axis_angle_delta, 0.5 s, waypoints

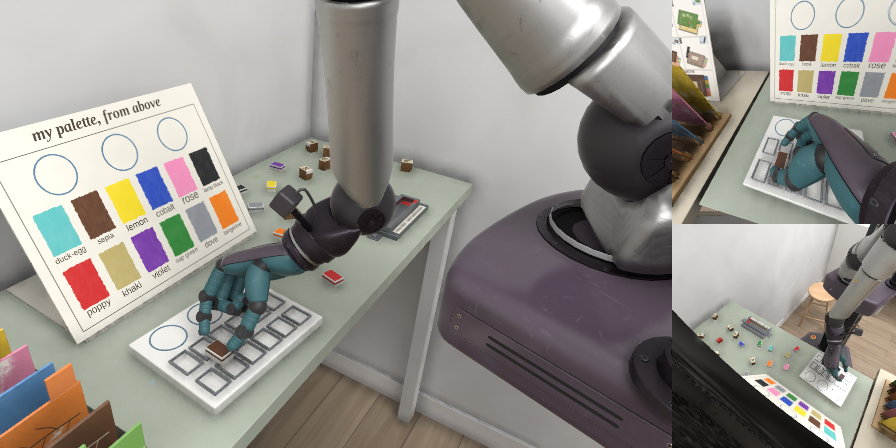R 370 259 56, -19 61 -77, 98 18 -10, 21, tips 15 21 125, 15 73 125, 6 43 72, -10 40 65, -22 39 58. Base. Camera -51 503 496, 60 -62 -50, -69 -72 6

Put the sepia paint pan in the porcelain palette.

position: -0.1 0.0 -1.6; rotation: 0.20 -0.96 0.22 5.6; gripper: 2.2; thumb: 0.0 0.0 0.0; index: 0.0 -0.1 0.0; middle: 0.0 0.0 0.2; ring: 0.0 0.0 0.1; little: 0.0 0.0 0.2
base: 0.0 0.0 0.0
